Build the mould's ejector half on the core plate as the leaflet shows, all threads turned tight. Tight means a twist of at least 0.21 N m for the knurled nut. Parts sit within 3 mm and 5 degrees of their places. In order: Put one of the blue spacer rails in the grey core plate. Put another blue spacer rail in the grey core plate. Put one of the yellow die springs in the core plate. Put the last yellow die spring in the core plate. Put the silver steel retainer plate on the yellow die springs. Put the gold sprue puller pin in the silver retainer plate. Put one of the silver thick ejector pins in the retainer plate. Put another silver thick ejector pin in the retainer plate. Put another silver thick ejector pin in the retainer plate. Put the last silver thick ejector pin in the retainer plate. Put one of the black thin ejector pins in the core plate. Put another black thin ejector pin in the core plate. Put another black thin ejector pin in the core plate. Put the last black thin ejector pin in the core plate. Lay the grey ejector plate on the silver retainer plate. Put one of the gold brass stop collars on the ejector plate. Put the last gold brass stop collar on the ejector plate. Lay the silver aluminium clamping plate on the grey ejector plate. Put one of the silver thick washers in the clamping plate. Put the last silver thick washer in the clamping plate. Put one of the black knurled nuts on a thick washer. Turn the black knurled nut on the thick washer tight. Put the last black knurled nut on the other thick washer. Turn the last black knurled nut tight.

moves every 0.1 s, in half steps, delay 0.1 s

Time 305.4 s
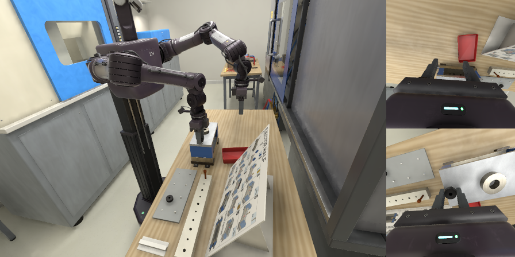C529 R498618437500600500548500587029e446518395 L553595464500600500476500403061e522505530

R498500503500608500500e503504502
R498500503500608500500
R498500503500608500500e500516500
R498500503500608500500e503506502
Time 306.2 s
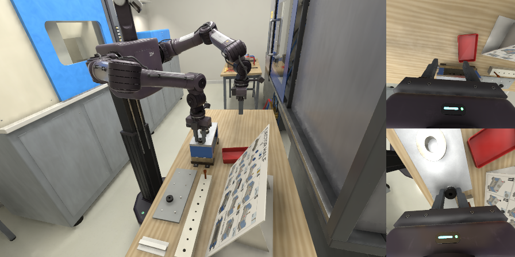C529 R498618437500600500582500443029e446522394 L553595464500600500476500403061e522505530

R500500503500608500500e503504502 Le499506492
R500500503500610500500e505496504
R500500503500610500500
R500500503500604500500
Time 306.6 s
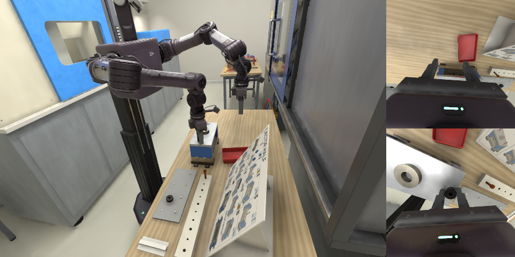C529 R498618437500600500513500401029e446522394 L553595464500600500476500403061e522505530

R500500503498566499500
R500500503498524499500
hold
hold
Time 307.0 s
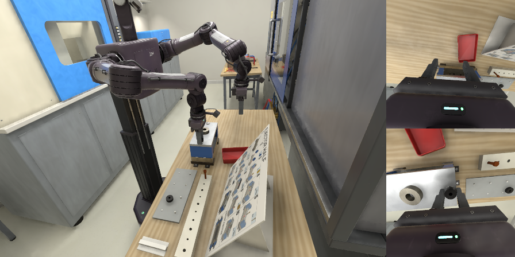C529 R498618437500600500473500404029e445525393 L553595464500600500476500403061e522505530

R499498502500500500500
hold
hold
hold
R499498502500500500510
R499498502500500500508
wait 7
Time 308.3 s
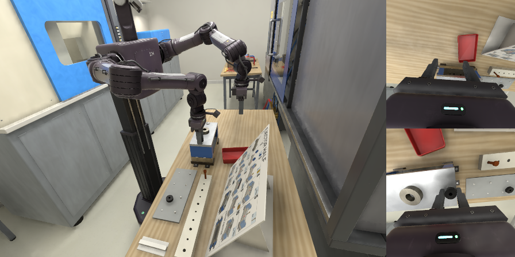C529 R498618437499600500473499404029e445525393 L553595464500600500476500403061e522505530

hold
R498500503500484500500e506488502
R498500503501444498500e508466506
R499498502501408498500
